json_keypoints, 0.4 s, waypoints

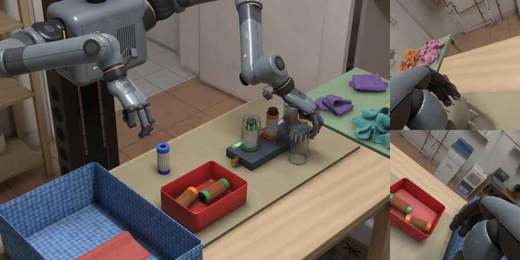R 537 -206 1078, 0 0 -100, 100 0 0, 48, tips 17 14 123, 26 79 125, 6 79 125, -13 40 67. L 703 261 945, 0 0 -100, -79 -62 0, 53, tips 17 -10 124, 27 -80 125, 6 -80 125, -13 -40 66. Base. Camera 1738 -1019 1990, -64 54 -54, 65 76 -1
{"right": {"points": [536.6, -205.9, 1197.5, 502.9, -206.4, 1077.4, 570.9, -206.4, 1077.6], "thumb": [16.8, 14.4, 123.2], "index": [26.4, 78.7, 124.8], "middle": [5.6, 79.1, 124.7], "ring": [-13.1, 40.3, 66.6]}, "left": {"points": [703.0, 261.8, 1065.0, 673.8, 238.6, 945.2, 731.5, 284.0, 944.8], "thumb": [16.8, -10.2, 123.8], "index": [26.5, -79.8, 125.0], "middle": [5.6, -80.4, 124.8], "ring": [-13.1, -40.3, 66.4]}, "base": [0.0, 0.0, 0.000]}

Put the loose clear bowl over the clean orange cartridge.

{"right": {"points": [536.6, -205.8, 1197.5, 503.0, -206.4, 1077.4, 570.8, -206.4, 1077.6], "thumb": [16.7, 14.1, 123.1], "index": [26.8, 79.5, 124.7], "middle": [5.6, 79.0, 124.7], "ring": [-13.3, 40.2, 65.9]}, "left": {"points": [703.2, 261.9, 1082.6, 681.6, 244.0, 962.8, 724.0, 278.5, 962.5], "thumb": [19.0, -39.9, 118.6], "index": [25.6, -65.9, 122.8], "middle": [5.6, -64.5, 121.4], "ring": [-13.2, -40.4, 61.6]}}
